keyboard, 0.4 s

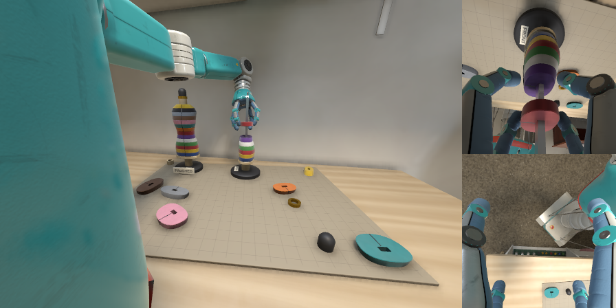R 319 -178 -143, -12 94 -33, -63 19 75, 126, tips 0 -73 123, 72 0 123, 0 72 123, -72 0 123. L 50 76 565, 6 90 -43, 62 30 72, 58, tips 0 35 123, 35 0 123, 0 -36 123, -37 0 123. Base. Head 56 18. Camera 260, 0 31 95, 100 0 0

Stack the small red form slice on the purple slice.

L> f30 s1 i2 x15 ring 1 0 0
